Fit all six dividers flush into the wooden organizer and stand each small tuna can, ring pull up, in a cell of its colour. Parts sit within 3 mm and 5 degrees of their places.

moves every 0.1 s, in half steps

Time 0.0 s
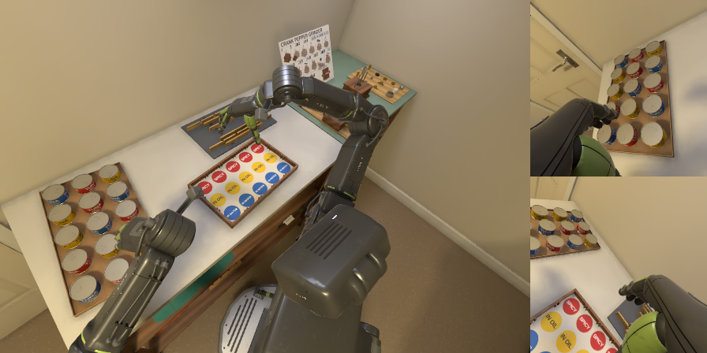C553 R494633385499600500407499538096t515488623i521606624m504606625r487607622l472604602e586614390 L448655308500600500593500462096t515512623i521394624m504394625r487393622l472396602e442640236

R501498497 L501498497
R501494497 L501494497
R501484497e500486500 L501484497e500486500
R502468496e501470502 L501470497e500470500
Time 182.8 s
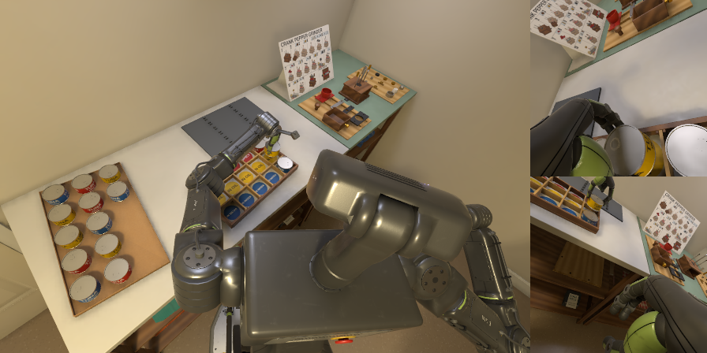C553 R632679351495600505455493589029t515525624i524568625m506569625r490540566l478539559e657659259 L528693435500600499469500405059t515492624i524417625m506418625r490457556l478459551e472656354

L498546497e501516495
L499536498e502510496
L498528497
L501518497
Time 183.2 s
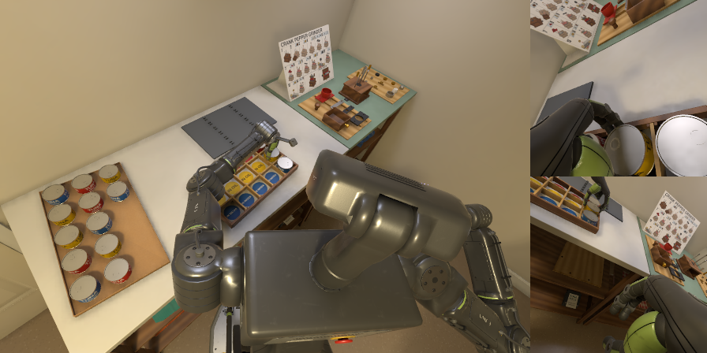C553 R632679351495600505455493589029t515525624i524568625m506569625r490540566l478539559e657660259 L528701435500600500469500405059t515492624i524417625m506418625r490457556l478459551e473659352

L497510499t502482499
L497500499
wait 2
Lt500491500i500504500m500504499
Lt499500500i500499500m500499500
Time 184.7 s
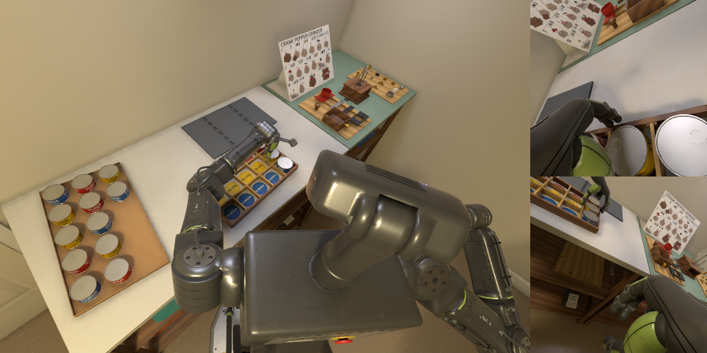C553 R632679351495600505455493589029t515525624i524568625m506569625r490540566l478539559e657660259 L528699435500600500469500405084t515502624i524404625m507402625r490459562l478461556e473659353

L453456479500498500500m500502500r500500502
L421468463500496500500r500500502l500500502
L394484453500494500500m500502500r500500502
L378494448500492500500r500500502e393512451
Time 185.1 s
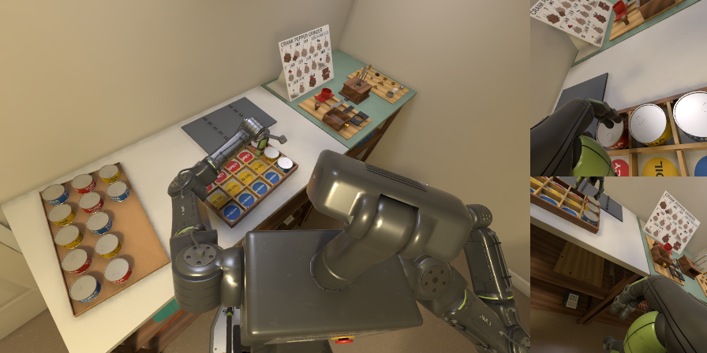C553 R632679351495600505455493589029t515525624i524568625m506569625r490540566l478539559e657660259 L513693429500600501471500404083t515502624i524405625m507404625r490459564l479461559e457660348

L373498444499494498500r500500502l500500501e393506442
L375500443497494499500
L376498445498494501500
L374500446498494501500
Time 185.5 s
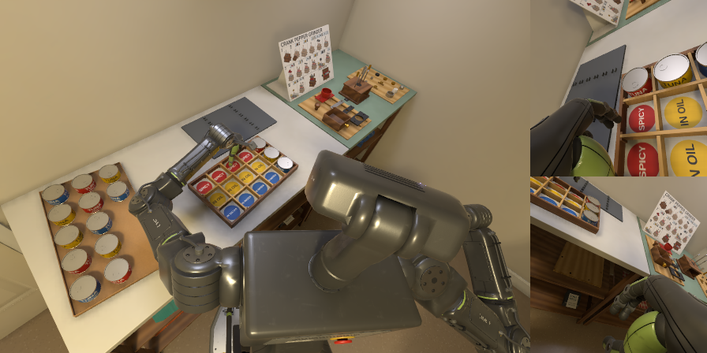C553 R632679351495600505455493589029t515525624i524568625m506569625r490540566l478539559e657660259 L486693417500600500476500403083t515502624i524405625m507404625r490459566l478461559e435661334

L376500445499494498500
L376498445499494498500
L373498444500494500500
L376498445498494501500e437460414
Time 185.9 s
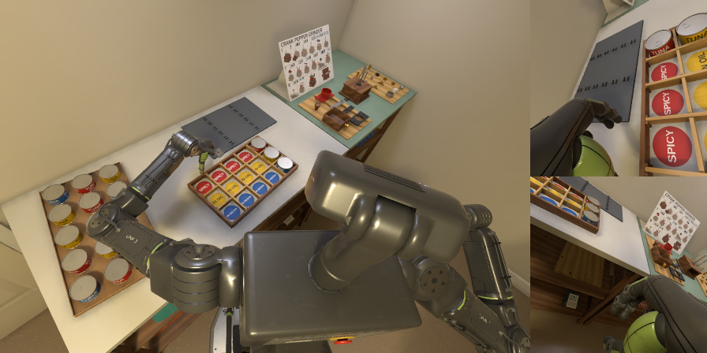C553 R632679351495600505455493589029t515525624i524568625m506569625r490540566l478539559e657660259 L460693406500600501481501402083t515502624i524405625m507404625r490459566l478461560e419657316

L376498445498492501500e443452413
L376498445500492500500e451446415
L377498447500494500500
L377498447500494500500
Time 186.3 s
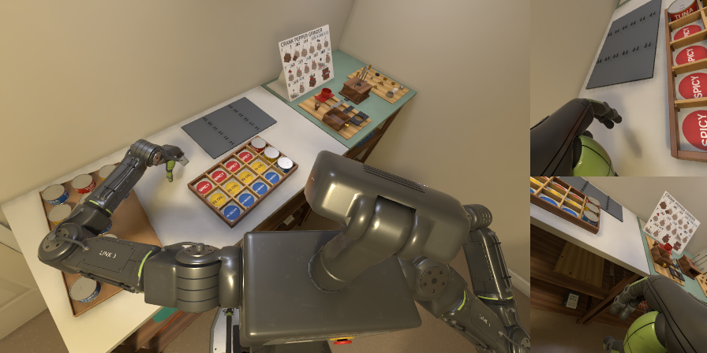C553 R632679351495600505455493589029t515525624i524568625m506569625r490540566l478539559e657660259 L433693394500600500486500401083t515502624i524405625m507404625r490459566l478461560e408646297

L378498446499494498500
L378500446497494499500
L377498447498494501500
L388502449500494500500
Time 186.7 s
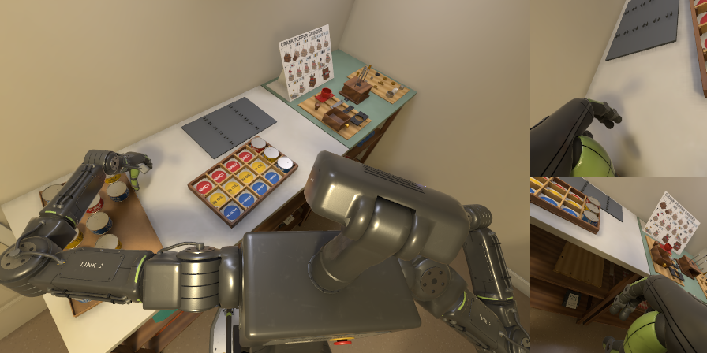C553 R632679351495600505455493589029t515525624i524568625m506569625r490540566l478539559e657660259 L406693383500600500490500400083t515502624i524405625m507404625r490459566l478461560e404634285

L401508456500494500500
L422514464
L444516475500496500500
L466514485
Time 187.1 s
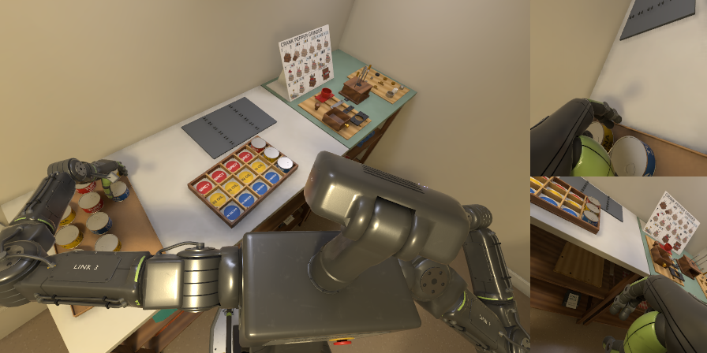C553 R632679351495600505455493589029t515525624i524568625m506569625r490540566l478539559e657660259 L389695375500600501494501400083t515502624i524405625m507404625r490459566l478461560e404629281

hold
hold
hold
hold
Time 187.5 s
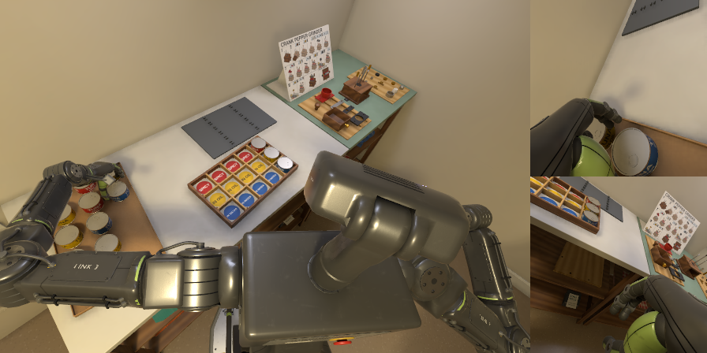C553 R632679351495600505455493589029t515525624i524568625m506569625r490540566l478539559e657660259 L387697374500600500495500400083t515502624i524405625m507404625r490459566l478461560e404629281

hold
L504498502
hold
L504498502
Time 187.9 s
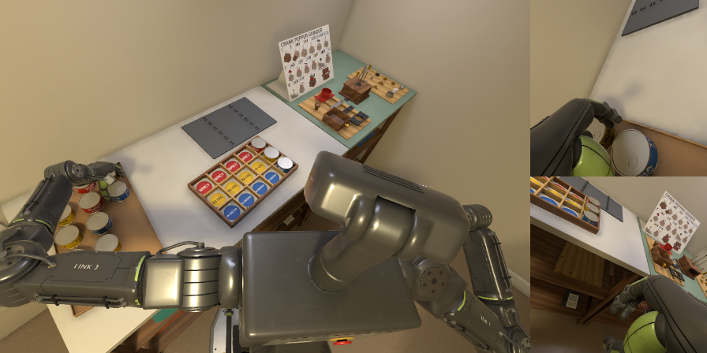C553 R632679351495600505455493589029t515525624i524568625m506569625r490540566l478539559e657660259 L387697375500600500494500400083t515502624i524405625m507404625r490459566l478461560e404629281

hold
hold
L498508501t500498500i500503500m500502500
L495518503t500495500i500506500m500505500
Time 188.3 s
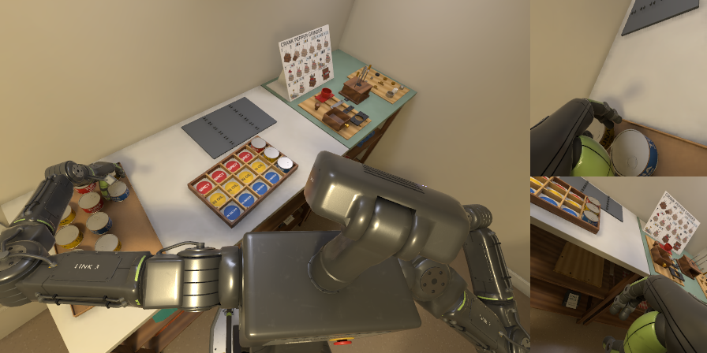C553 R632679351495600505455493589029t515525624i524568625m506569625r490540566l478539559e657660259 L387698375500600500495500400080t515501624i524406625m506405625r490459566l478461560e404630281

L495526503m500505500
L498528501t500496500i500506500m500505500
L503518501t500496500i500506500m500505500
Lt500496500i500506500m500505500
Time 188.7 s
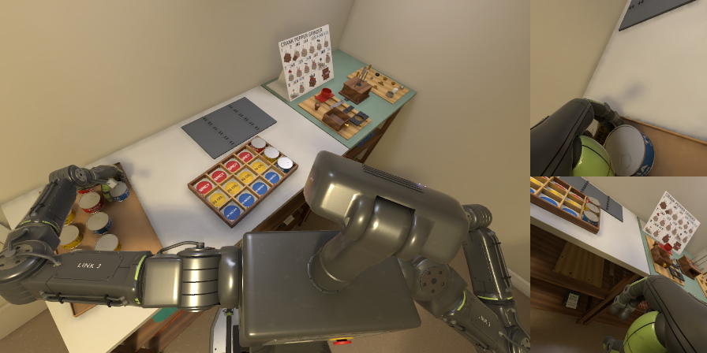C553 R632679351495600505455493589029t515525624i524568625m506569625r490540566l478539559e657660259 L387703375500600500495500400068t515495624i524414625m506412625r490459566l478461560e404633283

L500498500t500496500i500506500m500505500
Lt500496500i500505500m500505500
Lt500501500i499500500m500505500
Lt500501500i500499500m500505500
Lt500499500i500501500m500501500
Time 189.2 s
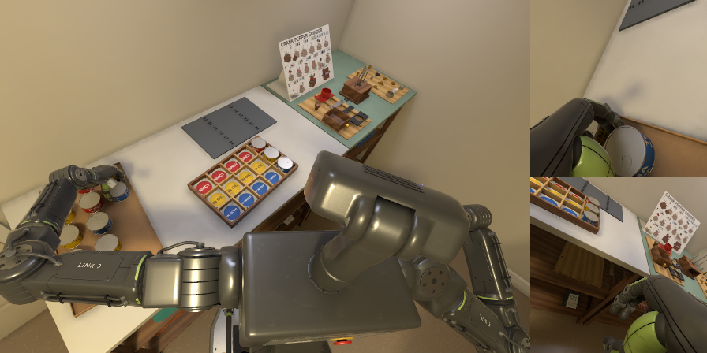C553 R632679351495600505455493589029t515525624i524568625m506569625r490540566l478539559e657660259 L386703376500600500495500400063t515495624i524416625m506418625r490459566l478461560e404633283

Lt500490500i500505500m500502500r500500499l501500499
Lt500483499i499508500m500505499r500500497l501500497
Lt501480499i499509500m500507499
L502496499m500508498r500500497
L504484500i499511499m500510498r500500497l501499497
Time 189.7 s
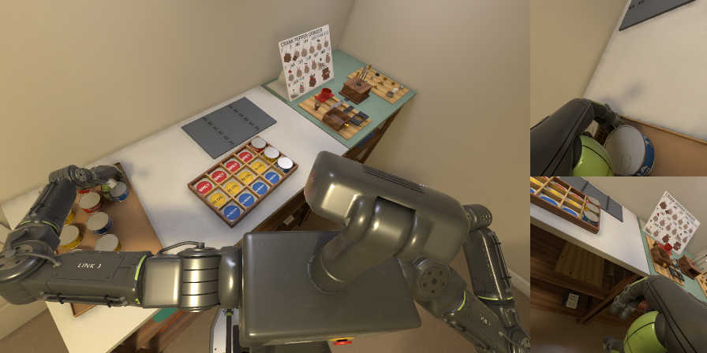C553 R632679351495600505455493589029t515525624i524568625m506569625r490540566l478539559e657660259 L386703375500600500495500400060t515492625i524417626m506418625r490460563l479461557e404633283

L509468504
L527448507t501482498m500509498r500500497
L551438512t501481498r500500497l500500498
L580438518498498501500
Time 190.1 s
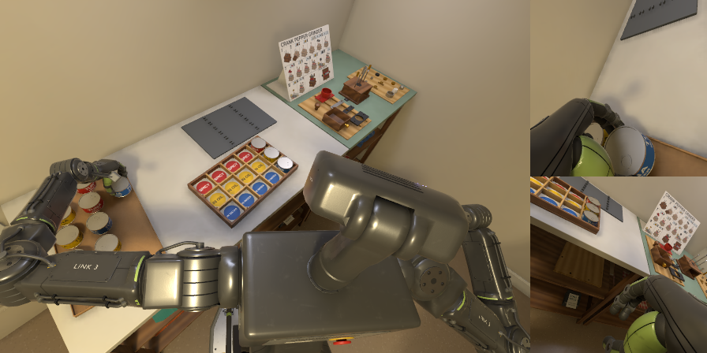C553 R632679351495600505455493589029t515525624i524568625m506569625r490540566l478539559e657660259 L392693377500600501494501400059t515492624i524418625m506418625r491460560l479460554e404628281

L605448525498496501500i499510499r500499497l500500498
L621468529500494500500
L628490530500494500500
L631498531502492499500r499499499l500499499
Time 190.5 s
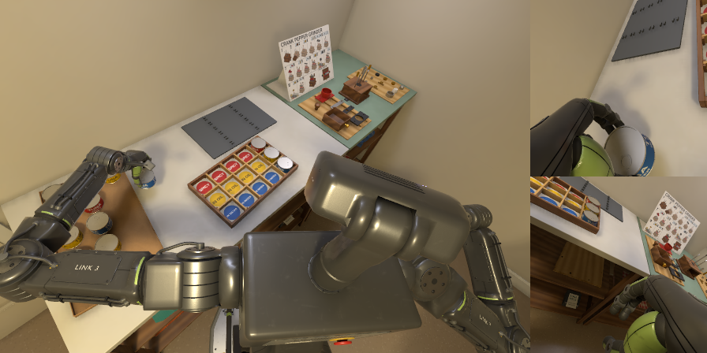C553 R632679351495600505455493589029t515525624i524568625m506569625r490540566l478539559e657660259 L417687382500600499498499400059t515492624i524418625m506418625r491459557l479460552e404632284

L628498530502492499500
L628498530500492500500e519568565
L628498530500492500500r500499499l500499499e530568580
L628496530502492499500
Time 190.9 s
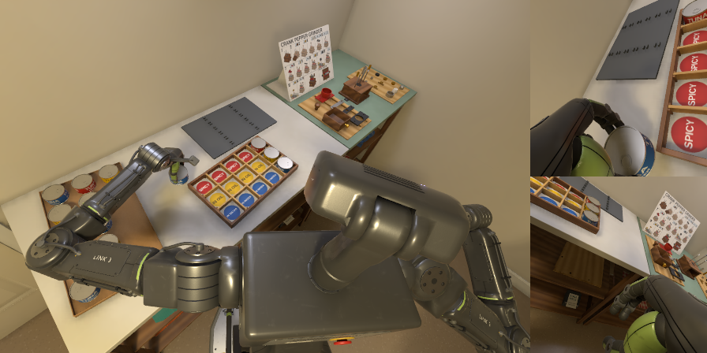C553 R632679351495600505455493589029t515525624i524568625m506569625r490540566l478539559e657659259 L445687388500600500504500400059t515492624i524418625m506418625r490458556l479459551e408646298

L628498530500492500500
L628498530500494500500
L630498529500494500500
L629498527500492500500
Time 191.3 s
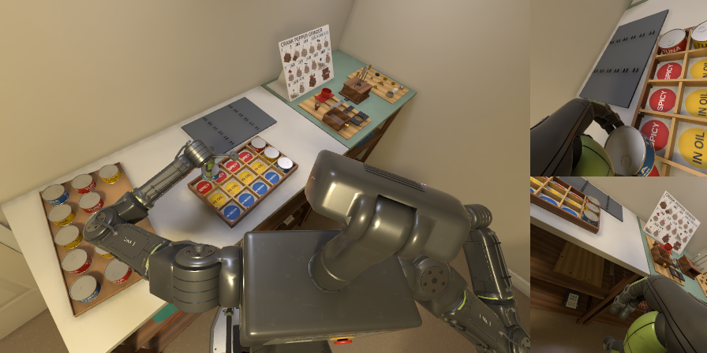C553 R632679351495600505455493589029t515525624i524568625m506569625r490540566l478539559e657659259 L472687395500600500509500400059t515492624i524418625m506418625r490457556l478458550e422660318

L629498527500492500500
L627498528500494500500e597520587
L629500527500494500500e602512580
L626498526502494499500e608506571
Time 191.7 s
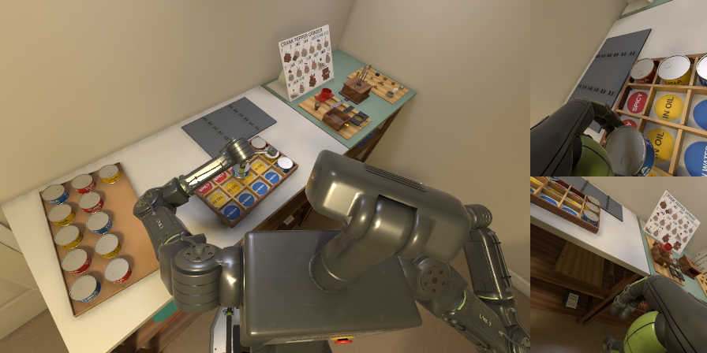C553 R632679351495600505455493589029t515525624i524568625m506569625r490540566l478539559e657660259 L500687401500600500514500401059t515492624i524418625m506418625r490457556l478458550e443665337

L625500525502494499500e612502562
L611504521500494500500
L594508519500494500500
L568510514502496499500
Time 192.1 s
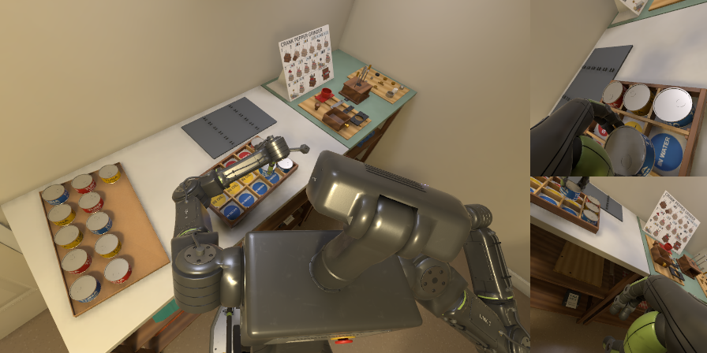C553 R632679351495600505455493589029t515525624i524568625m506569625r490540566l478539559e657660260 L525689407500600499519499402059t515492624i524418625m506418625r490457556l478458550e465665348

L546510508502498499500
L522506501
hold
hold
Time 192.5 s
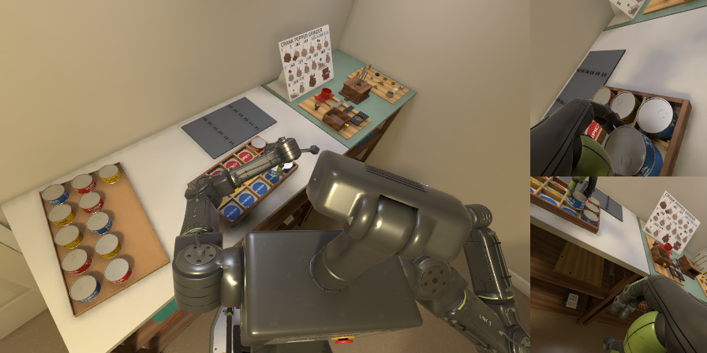C553 R632679351495600505455493589029t515525624i524568625m506569625r490540566l478539559e657660260 L531690408500600500520500402059t515492624i524418625m506418625r490457556l478458550e471665349

hold
L499496498
L498496497
L495496496
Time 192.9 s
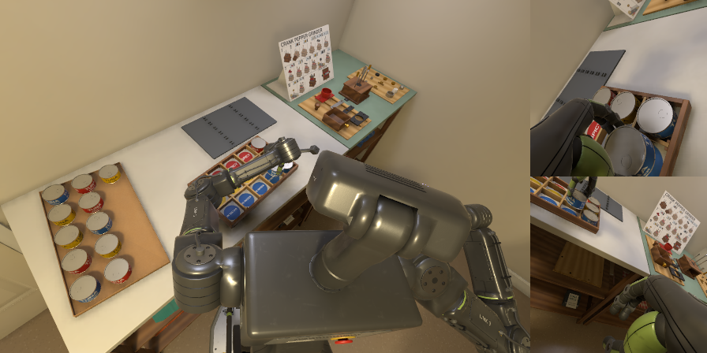C553 R632679351495600505455493589029t515525624i524568625m506569625r490540566l478539559e657660260 L531690408500600500520500402059t515492624i524418625m506418625r490457556l478458550e471665349

hold
hold
hold
L496520498
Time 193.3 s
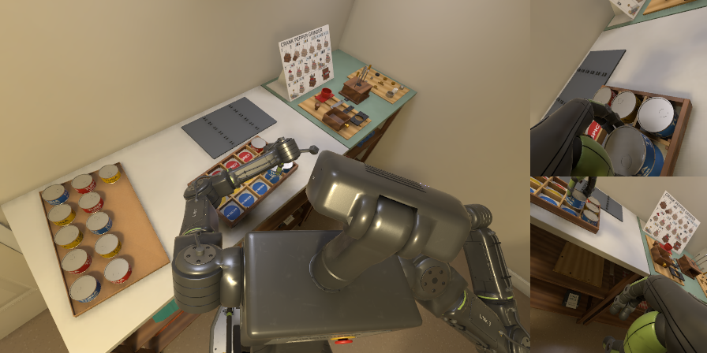C553 R632679351495600505455493589029t515525624i524568625m506569625r490540566l478539559e657660260 L531690408500600500520500402059t515492624i524418625m506418625r490457556l478458550e470666349

L494542494
L494548494
L498538497
L499526498
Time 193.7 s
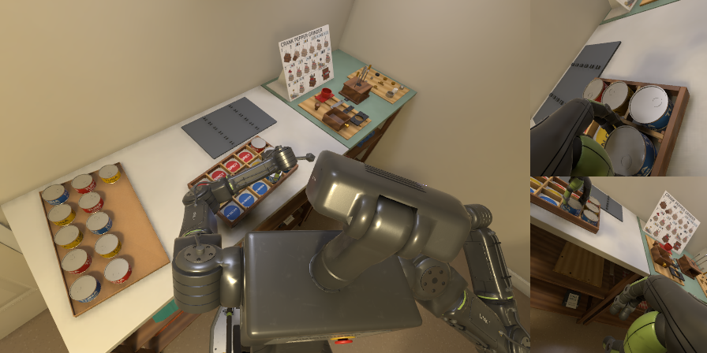C553 R632679351495600505455493589029t515525624i524568625m506569625r490540566l478539559e657660260 L530700407500600500520500402059t515492624i524418625m506418625r490457556l478458550e470670346

L499518498
L499508498
Le499496503
Lt502481499m500508499
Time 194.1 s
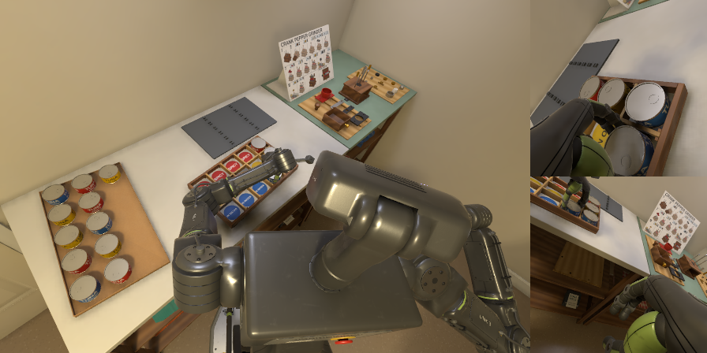C553 R632679351495600505455493589029t515525624i524568625m506569625r490540566l478539559e657660260 L530702407500600500520500402059t515492624i524418625m506418625r490457556l478458550e469671345

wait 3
Lt501490500i500505500m500504500
Lt500500499i500501500m500501500
Lt500502500i500498500m500498500
Lt500504500i500496500m500496500
Lt500510501i500488500m500487500r500501502l500501501
Lt500509500i500488500m500488500r500503503l500501503
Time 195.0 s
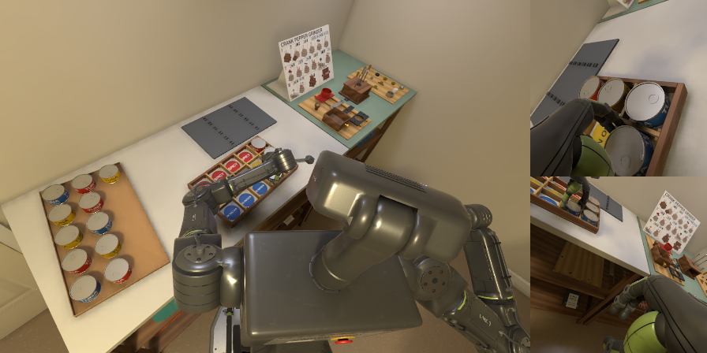C553 R632679351495600505455493589029t515525624i524568625m506569625r490540566l478539559e657660260 L530702407500600500520500402077t515501625i524409626m506409626r490458557l478459551e469670345

Lt500504500i500492500r500502506l501502506
Li500498500r500501504l500500504
L497488499r500500503l500501502
L497470499r500500502l500500502
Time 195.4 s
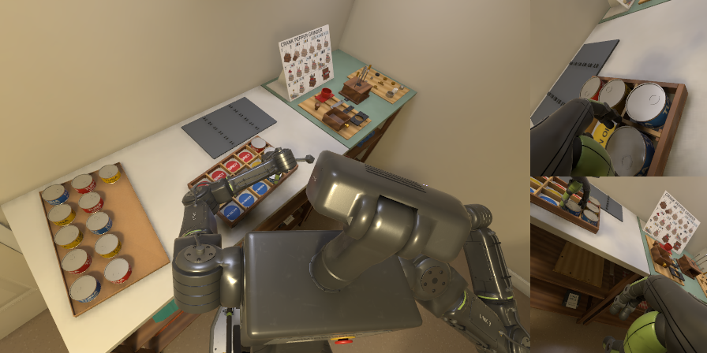C553 R632679351495600505455493589029t515525624i524568625m506569625r490540566l478539559e657660260 L530701407500600500520500402083t515502625i524404626m506404626r490460562l478460556e469670346

L482458497500498500500r500500502
L456458496r500500502
L422468492500498500500r500500502l500500502
L393482490500498500500r500500502e415494473
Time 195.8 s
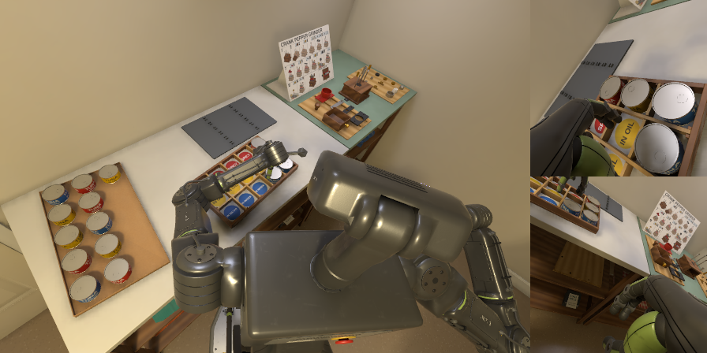C553 R632679351495600505455493589029t515525624i524568625m506569625r490540566l478539559e657660260 L519693406500600500521500402083t515502625i524404626m506404626r490460564l478460558e462668345

L376496489500496500500r500500502e403496459
L373498488l501500501e403492452
L374500485500498500500e406490446
L375498487500498500500e411484443
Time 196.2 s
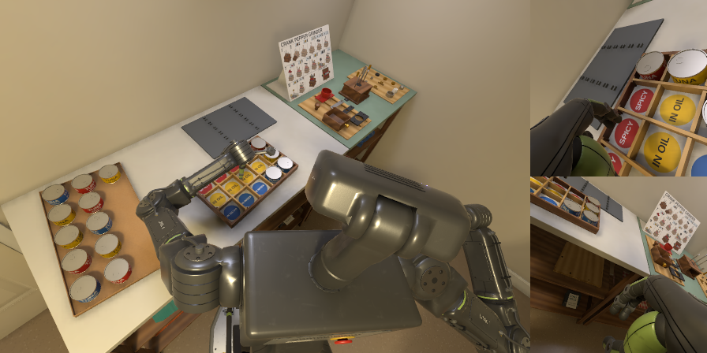C553 R632679351495600505455493589029t515525624i524568625m506569625r490540566l478539559e657660259 L491693404500600500523500403083t515502625i524404626m506404626r490460566l479461559e441666335

L373498488500496500500
L373498488
L373498488500498500500
L373498488498496501500
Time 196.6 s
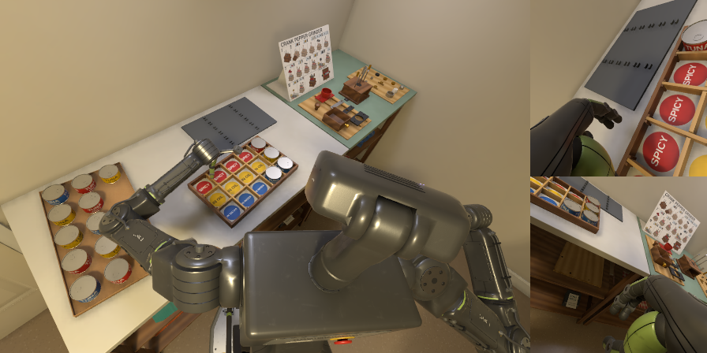C553 R632679351495600505455493589029t515525624i524568625m506569625r490540566l478539559e657660259 L465693402500600500525500403083t515502625i524404626m506404626r490460566l479461559e425662321

L373500488
L373500488500498500500e447458436
L373498488500498500500
L370498487500496500500
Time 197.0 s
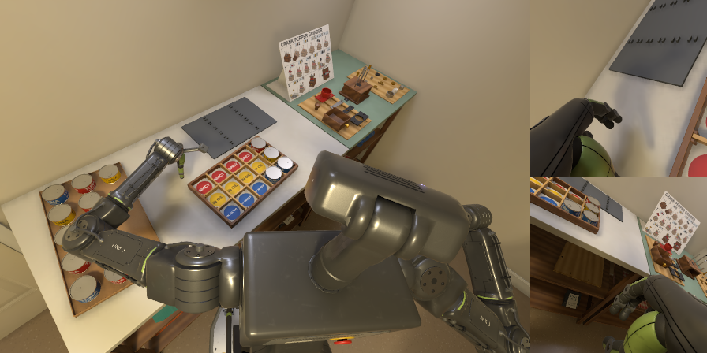C553 R632679351495600505455493589029t515525624i524568625m506569625r490540566l478539559e657660259 L437693400500600500527500404083t515502625i524404626m506404626r490460566l479461559e413653308

L375500487
L376498489500496500500
L376498489
L376498489
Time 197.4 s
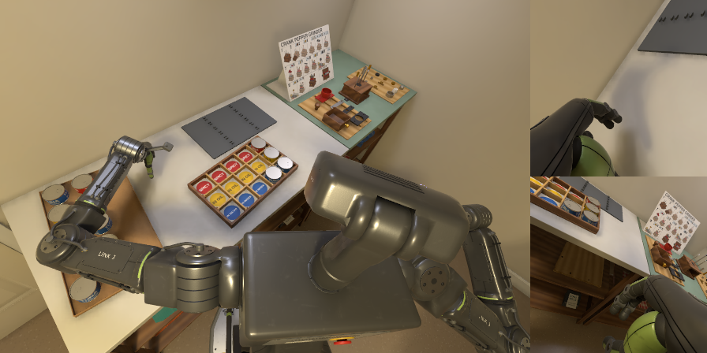C553 R632679351495600505455493589029t515525624i524568625m506569625r490540566l478539559e657660259 L410693398500600500529500404083t515502625i524404626m506404626r490460566l479461559e409647299

L376500489500496500500
L376500489
L383500489
L399504489501498502500
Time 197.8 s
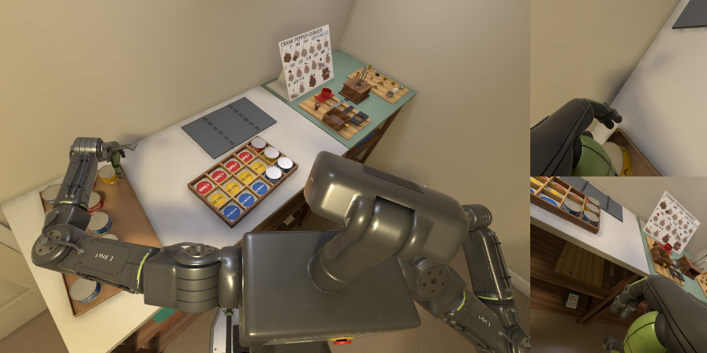C553 R632679351495600505455493589029t515525624i524568625m506569625r490540566l478539559e657660259 L384693395501600500531499405083t515502625i524404626m506404626r490460566l479461559e408645298

L420508493
L443510494
L466508497
L487502498500498500500
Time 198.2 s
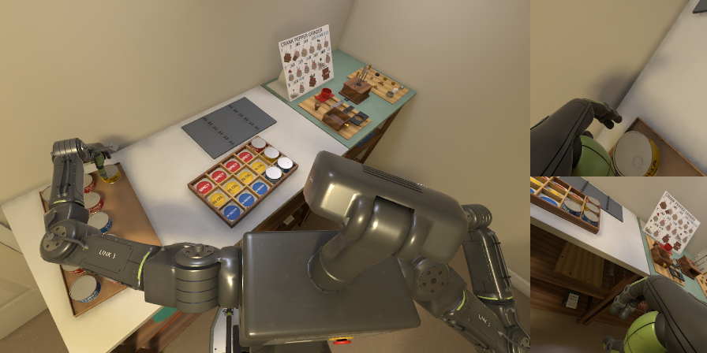C553 R632679351495600505455493589029t515525624i524568625m506569625r490540566l478539559e657660259 L373696394501600500532500405083t515502625i524404626m506404626r490460566l479461559e409647302

hold
hold
hold
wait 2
L501498502
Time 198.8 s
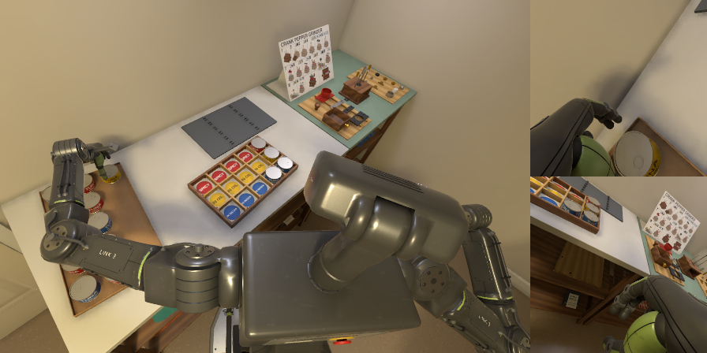C553 R632679351495600505455493589029t515525624i524568625m506569625r490540566l478539559e657660260 L373696394501600500533500406083t515502625i524404626m506404626r490460566l479461559e409647302

hold
L503498501
hold
hold
L498516497t500496500i500504500m500505500
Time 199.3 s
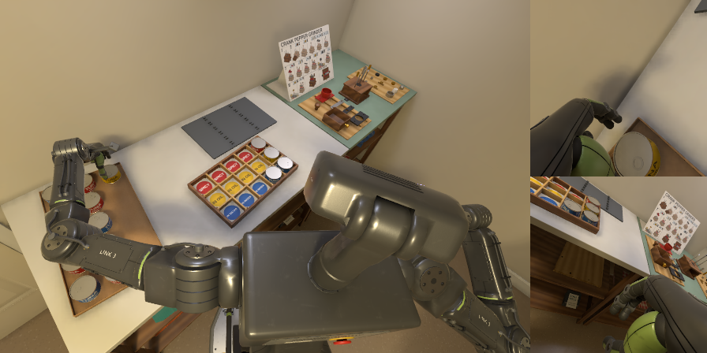C553 R632679351495600505455493589029t515525624i524568625m506569625r490540566l478539559e657660260 L373696395501600500533500406083t515502625i524404626m506404626r490460566l479461559e409647302

L497534495
L500536496i500504500
L501524497t500497500i500504500m500505500
Lt500497500i500504500m500505500
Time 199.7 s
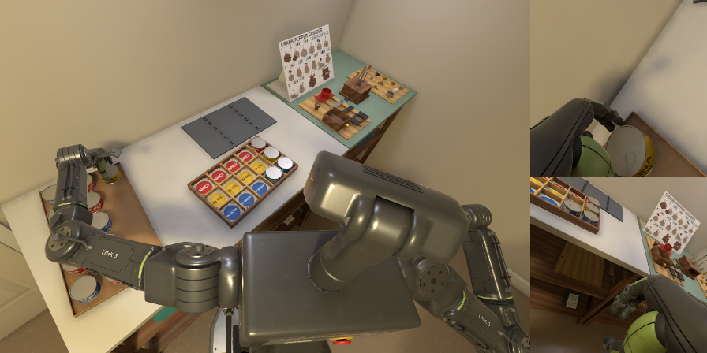C553 R632679351495600505455493589029t515525624i524568625m506569625r490540566l478539559e657660260 L372702394501600500533500406073t515498625i524409626m506410626r490460566l479461559e410649302

L502502499t500497500i500504500m500505500
Lt500497500i500504500m500505500
Lt500497500i500504500m500505500
Lt500497500i500504500m500505500
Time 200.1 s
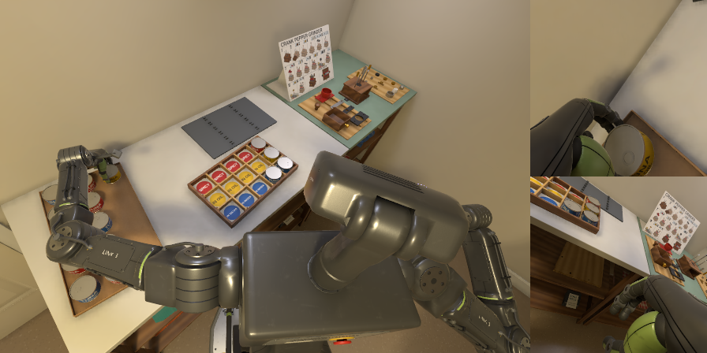C553 R632679351495600505455493589029t515525624i524568625m506569625r490540566l478539559e657660260 L372703394501600500533500406064t515494625i524415626m506416626r490460566l479461559e410649303

Lt500497500i500504500m500500499
Lt500501500i500504500
Lt500498500i500501500m500502500
Lt500490500i499504500m500506500r500500498l500500498
Lt501483499i499507499m500509499r500500497
L500494500t501482499i499508499m500509498l500500497
L503482501t501482498i499509499m500510498r500500497
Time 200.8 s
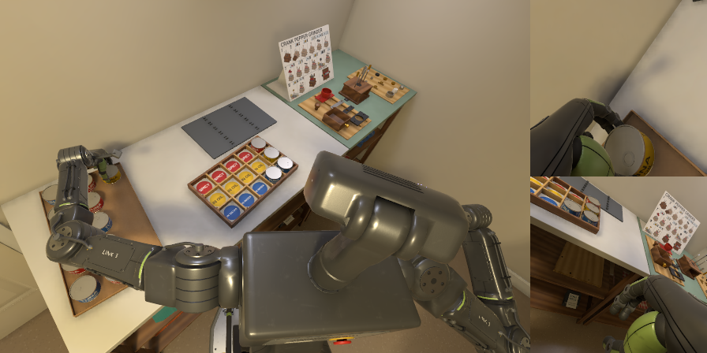C553 R632679351495600505455493589029t515525624i524568625m506569625r490540566l478539559e657660260 L372703394501600500533500406060t515492625i524417625m506418625r490460563l479460557e410649303

L510468501r500500497l501499498e493480492
L527450503l501499498
L549436509r500500497l501499498
L580438514
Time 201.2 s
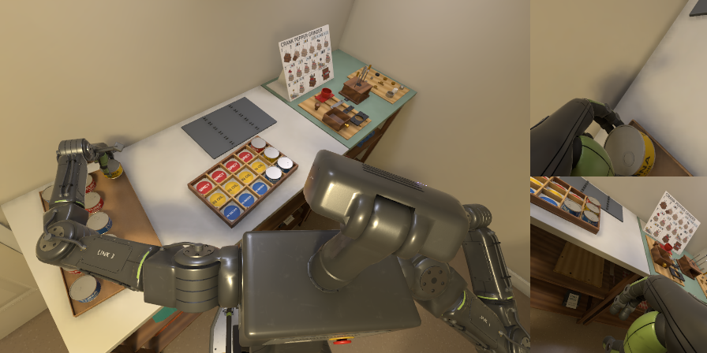C553 R631679351495600505455493589029t515525624i524568625m506569625r490540566l478539559e657659259 L378694395501600500533500406060t515492624i524417625m506418625r490460560l479459555e408645300

L605448518501502502500r500499497l500500498
L619470521
L625488525500504500500l500500498
L628496525
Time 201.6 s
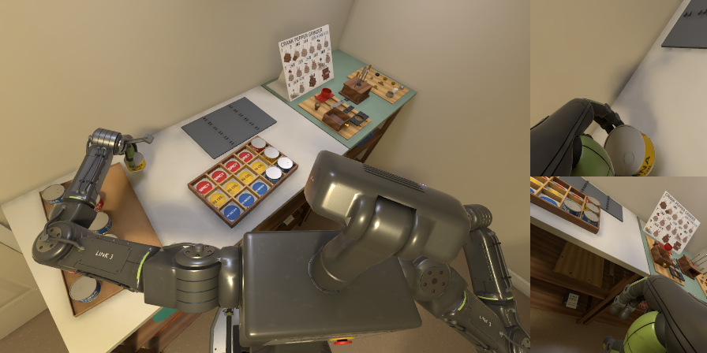C553 R632679351495600505455493589029t515525624i524568625m506569625r490540566l478539559e657659259 L402687400500600500531500405060t515492624i524417625m506418625r491459558l479459553e408645300

L627496524499504498500r499499499l500499499
L629498523499504498500
L629498523500504500500
L629498523500504500500t500482499r500499499l500500499e532526555
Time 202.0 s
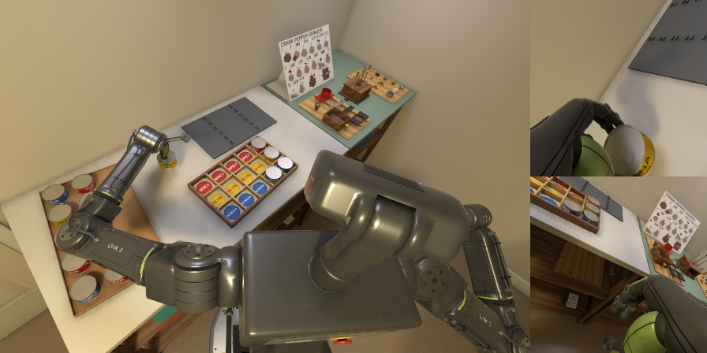C553 R632679351495600505455493589029t515525624i524568625m506569625r490540566l478539559e657659259 L430687405500600500529500404060t515492624i524417625m506418625r490458557l478458552e413651309

L627498524500504500500
L629498523500504500500
L629498523500504500500
L626496522502504499500
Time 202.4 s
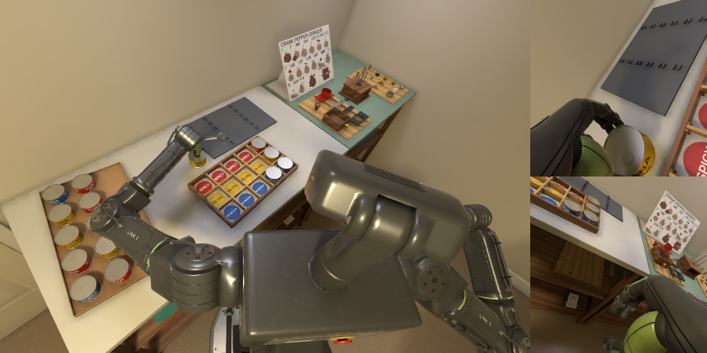C553 R632679351495600505455493589029t515525624i524568625m506569625r490540566l478539559e657659259 L457687410500600500526500403060t515492624i524417625m506418625r490458556l478459551e423657323

L626498522501504497500
L626498522500504500500e571512567
L628498521500504500500
L625498520500504500500
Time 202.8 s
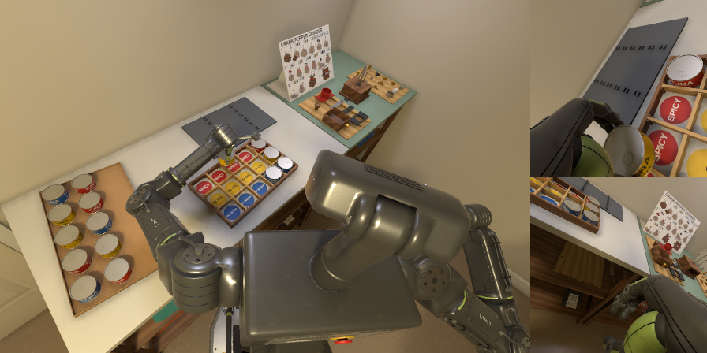C553 R632679351495600505455493589029t515525624i524568625m506569625r490540566l478539559e657659259 L485687415500600500523500403060t515492624i524417625m506418625r490458556l478459551e439660337

L625500520
L612502518502504499500
L593508513
L568510509502502499500
